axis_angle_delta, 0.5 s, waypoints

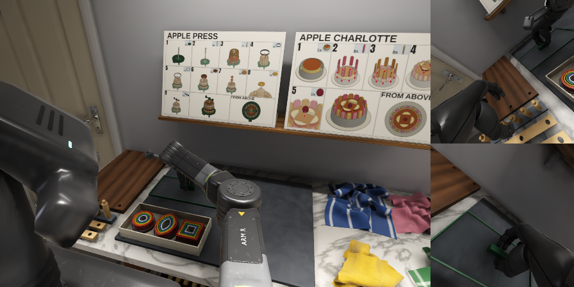R 632 112 905, 0 0 -100, 100 0 0, 24, tips 15 27 124, 24 66 125, 6 66 126, -10 40 66, -22 39 60. L 431 381 1006, 0 0 -100, -100 3 0, 63, tips 15 -7 124, 24 -86 125, 6 -86 125, -10 -40 66, -21 -39 60. Base. Camera -76 -231 1505, 83 27 -48, 30 -95 -2

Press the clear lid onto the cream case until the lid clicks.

right position: 0.0 0.0 0.0; gripper: 1.0; thumb: 0.0 0.7 0.0; index: 0.0 -0.7 0.0; middle: 0.0 -0.9 -0.1; ring: 0.0 0.0 0.0; little: 0.0 0.0 0.0
left position: 0.0 0.0 0.0; gripper: 6.4; thumb: 0.0 0.0 0.0; index: 0.0 0.0 0.0; middle: 0.0 0.0 0.0; ring: 0.0 0.0 -0.1; little: 0.0 0.0 0.0
base: 0.0 0.0 0.0
